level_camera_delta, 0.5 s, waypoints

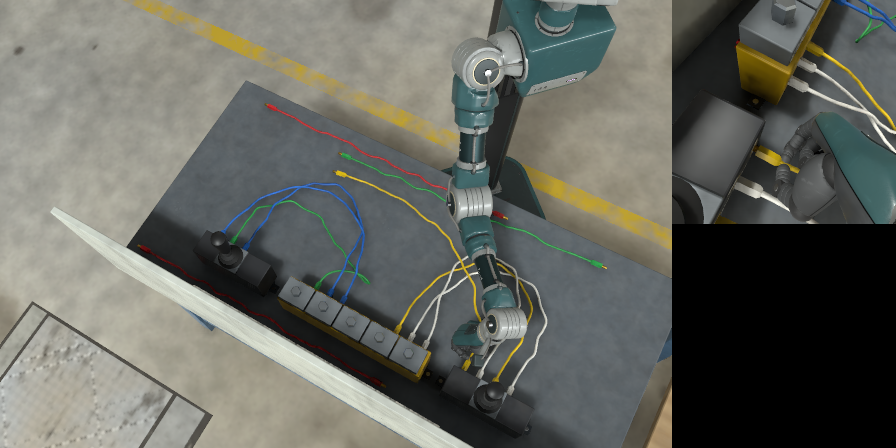R 192 1715 325, 17 90 -40, -81 36 47, 0, tips 18 38 106, 19 53 108, 7 45 63, -10 43 56, -22 42 51. Base. Camera 1760, -8 92 38, 100 9 0

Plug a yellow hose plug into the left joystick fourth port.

R493497490499500500500t504524483i506477482m500500500r500500500l501500500
